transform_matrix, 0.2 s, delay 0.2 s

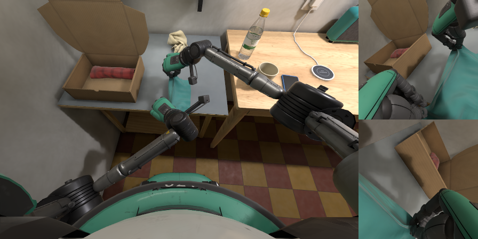R 613 33 60, 37 0 -93, 7 100 3, 0, tips 15 40 124, 21 51 126, 4 52 125, -12 47 121, -28 49 110. L 416 50 59, 31 1 -95, -68 -70 -23, 0, tips 15 -37 125, 21 -50 126, 3 -48 125, -13 -47 122, -27 -49 109. Base. Head 0 55. Camera 128 0 543, 46 0 -89, 0 -100 0
right matrix: -0.926 0.066 0.372 0.613 0.072 0.997 0.001 0.033 -0.371 0.027 -0.928 0.060; gripper: 0.000; thumb: 0.015 0.040 0.124; index: 0.021 0.051 0.126; middle: 0.004 0.052 0.125; ring: -0.012 0.047 0.121; little: -0.028 0.049 0.110
left matrix: 0.666 -0.677 0.315 0.416 -0.714 -0.700 0.007 0.050 0.215 -0.229 -0.949 0.059; gripper: 0.000; thumb: 0.015 -0.037 0.125; index: 0.021 -0.050 0.126; middle: 0.003 -0.048 0.125; ring: -0.013 -0.047 0.122; little: -0.027 -0.049 0.109
base: 0.000 0.000 0.000
head: 0.001 0.959

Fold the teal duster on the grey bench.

right matrix: -0.925 0.066 0.373 0.614 0.072 0.997 0.001 0.055 -0.372 0.028 -0.928 0.041; thumb: 0.019 0.069 0.110; index: 0.019 0.033 0.117; middle: 0.004 0.045 0.122
left matrix: 0.666 -0.676 0.314 0.416 -0.714 -0.700 0.007 0.072 0.215 -0.229 -0.949 0.042; thumb: 0.019 -0.070 0.110; index: 0.019 -0.033 0.118; middle: 0.005 -0.041 0.121; little: -0.027 -0.050 0.109
